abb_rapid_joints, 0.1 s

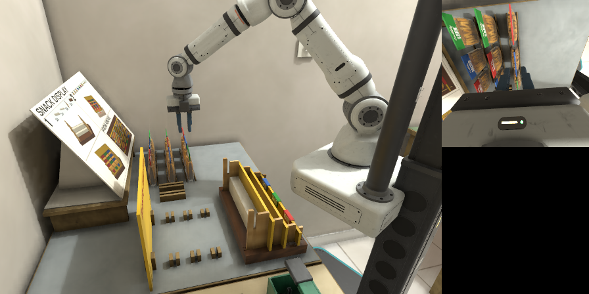R joints -39 36 91 0 53 64, 512 372 150, 0 0 -100, -42 -91 0, 23. Torso joints 495. Base. Camera -288 836 537, 70 -55 -45, -62 -79 0
MoveAbsJ [-39.4,36.2,90.6,0.2,53.2,64.2], vmax, fine, tool0;
g_MoveTo 22.9;
Set_torso [494.9];
Set_base [0.0,0.0,0.0];

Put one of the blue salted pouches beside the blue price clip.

MoveAbsJ [-39.4,37.0,90.9,0.2,52.2,64.2], vmax, fine, tool0;
Set_base [0.2,0.0,0.0];
